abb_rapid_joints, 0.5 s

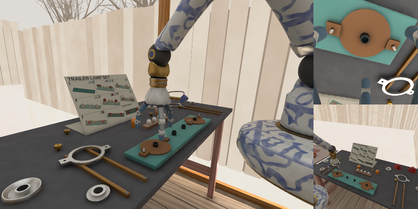R joints -46 40 -38 109 35 43 -88, 485 126 98, 1 0 -100, 24 97 0, 125, tips 0 -70 147, 62 36 147, -61 36 147. Torso joints 584. Base. Camera 180 597 319, 53 -81 -23, -83 -55 3
MoveAbsJ [-46.0,39.7,-37.8,109.1,34.9,42.9,-88.1], vmax, fine, tool0;
g_MoveTo 125.4;
Set_thumb [0.0,-69.9,147.0];
Set_index [61.5,35.6,147.2];
Set_middle [-61.5,35.6,147.2];
Set_torso [583.9];
Set_base [0.0,0.0,0.0];

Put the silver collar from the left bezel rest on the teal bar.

MoveAbsJ [-63.8,50.9,-44.2,92.4,41.7,54.0,-39.3], vmax, fine, tool0;
g_MoveTo 90.9;
Set_thumb [0.0,-58.0,146.5];
Set_index [42.8,25.0,146.6];
Set_middle [-43.3,24.9,146.6];
Set_torso [583.0];
